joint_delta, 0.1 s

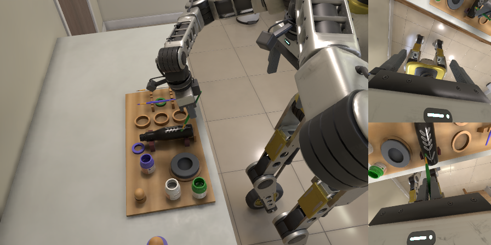R joints 62 43 -73 106 82 -98 -110, 372 -163 152, -22 3 -98, -15 -99 0, 7. L joints 105 17 -71 130 -64 98 -63, 214 29 371, 0 0 -100, 0 -100 0, 110. Torso joints 456. Base. Camera 535 413 763, -16 -66 -74, -96 29 -5

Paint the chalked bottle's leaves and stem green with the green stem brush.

R504496501500502496505493 L500500500500500500500500 B500500500
